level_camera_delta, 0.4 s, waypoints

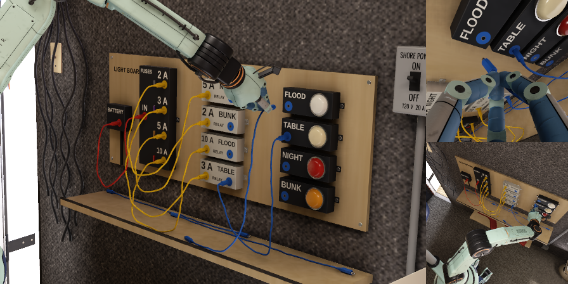R 126 201 1633, 51 47 72, -27 88 -39, 0, tips 0 -3 147, 4 5 149, -7 3 148. Base. Camera 583, 0 18 98, 100 -2 0

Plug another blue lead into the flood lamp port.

R503500503500509500573t500542460i455471436m547474437 B500500500
